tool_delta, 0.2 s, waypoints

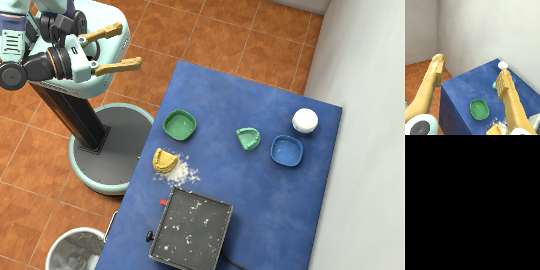R -151 691 452, 86 26 45, 47 -4 -88, 82. Camera 978, 1 94 35, 100 -1 0

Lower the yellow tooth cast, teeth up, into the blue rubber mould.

R498521505491488493494
